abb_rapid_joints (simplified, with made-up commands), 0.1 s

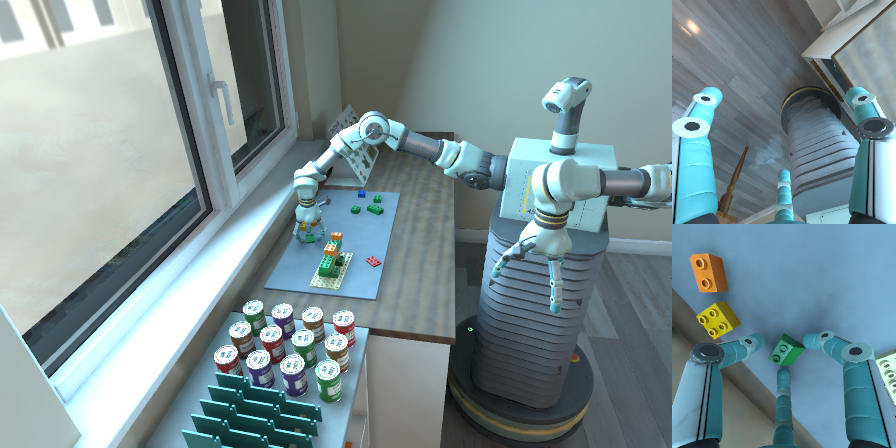R joints -31 124 -45 71 -37 54 78, 245 -760 30, -11 -12 -99, 80 58 -16, 50, tips 0 -33 146, 29 16 146, -29 16 146. L joints 118 6 -98 72 -100 115 -63, 510 -16 240, 0 0 -100, 0 -100 0, 142, tips 0 82 147, 71 -41 147, -71 -41 147. Torso joints 232. Base. Camera 1325 -52 841, -75 -41 -51, -44 89 -7
T_ROB_R: MoveAbsJ [-30.9,124.2,-45.2,70.9,-36.7,54.1,77.8], v10, fine, tool0;
T_ROB_R: g_MoveTo 49.9;
T_ROB_R: Set_thumb [0.0,-32.8,146.3];
T_ROB_R: Set_index [29.0,15.9,146.1];
T_ROB_R: Set_middle [-28.8,16.3,146.3];
T_ROB_L: MoveAbsJ [118.0,6.2,-98.3,72.3,-100.2,115.0,-63.1], v10, fine, tool0;
T_ROB_L: g_MoveTo 142.1;
T_ROB_L: Set_thumb [0.0,82.0,146.6];
T_ROB_L: Set_index [71.1,-41.0,146.5];
T_ROB_L: Set_middle [-71.1,-41.1,146.5];
Set_torso [232.1];
Set_base [0.0,0.0,0.0];

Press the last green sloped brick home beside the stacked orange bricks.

T_ROB_R: MoveAbsJ [-30.7,124.3,-45.4,70.9,-36.7,54.2,77.7], v10, fine, tool0;
T_ROB_R: g_MoveTo 53.6;
T_ROB_R: Set_thumb [0.0,-35.1,146.1];
T_ROB_R: Set_index [30.3,17.3,146.1];
T_ROB_R: Set_middle [-30.0,17.3,146.3];
Set_base [0.2,0.0,0.0];
